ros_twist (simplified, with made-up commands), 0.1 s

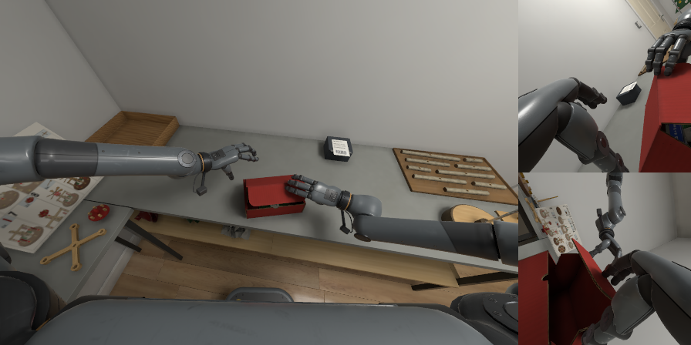R 473 -137 931, 61 57 -55, -9 74 67, 85, tips 16 -4 124, 28 99 125, 6 97 125, -17 92 121. L 533 69 988, 32 -42 -85, -45 72 -52, 96, tips 16 13 122, 29 -103 125, 6 -107 124, -18 -107 121. Base. Head 1 52. Camera 126 1 1469, 62 1 -78, 2 -100 0

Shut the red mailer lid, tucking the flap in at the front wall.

right_twist: {linear: {x: 0.000, y: 0.000, z: 0.000}, angular: {x: 0.00, y: 0.00, z: 0.00}}
right_gripper: {position: 0.083}
right_thumb: {thumb_x: 0.000, thumb_y: 0.000, thumb_z: 0.000}
right_index: {index_x: 0.000, index_y: 0.000, index_z: 0.000}
right_middle: {middle_x: 0.000, middle_y: 0.000, middle_z: 0.000}
right_ring: {ring_x: 0.000, ring_y: 0.000, ring_z: 0.000}
left_twist: {linear: {x: 0.041, y: 0.003, z: -0.026}, angular: {x: -0.13, y: 1.31, z: 0.58}}
left_gripper: {position: 0.096}
left_thumb: {thumb_x: 0.000, thumb_y: 0.000, thumb_z: 0.000}
left_index: {index_x: 0.000, index_y: 0.000, index_z: 0.000}
left_middle: {middle_x: 0.000, middle_y: 0.000, middle_z: 0.000}
left_ring: {ring_x: 0.000, ring_y: 0.000, ring_z: 0.000}
cmd_vel: {linear: {x: 0.000, y: 0.000}, angular: {z: 0.00}}
head: {pan: 0.00, tilt: 0.00}
